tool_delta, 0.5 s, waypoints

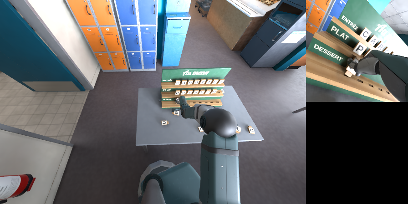R 232 769 487, -5 92 38, 23 -37 90, 0, tips 53 61 109, 21 42 64, 4 50 118. Base. Head 70 58. Camera 828, 0 84 54, 100 0 0

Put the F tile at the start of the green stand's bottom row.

R498496502482499495501t496503499i500500500m500499500 B500500500 E500500
